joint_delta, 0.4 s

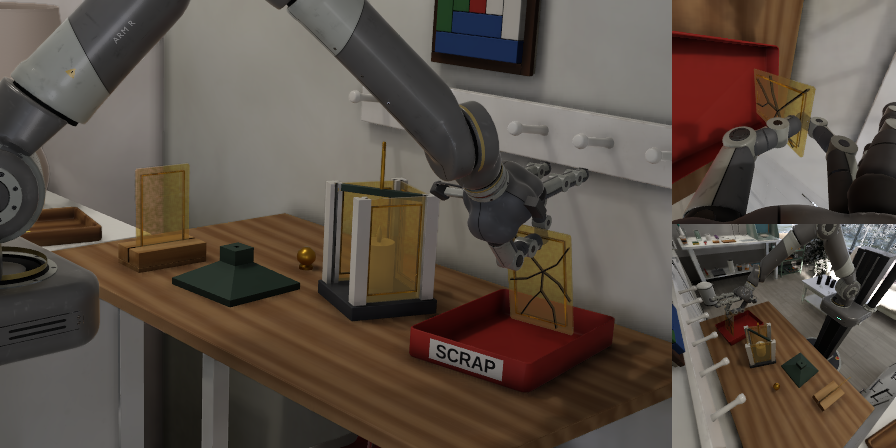R joints 25 34 -10 99 75 41 -121, 743 -266 148, 75 12 -65, 64 10 76, 0, tips 0 10 166, 30 124 157, 0 26 182, -30 125 157. Torso joints 754. Camera -472 -1190 561, 65 72 -25, 75 -66 4

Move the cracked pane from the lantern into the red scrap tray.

R486537504454504485524500t500502499i500500500m500489496r500500500
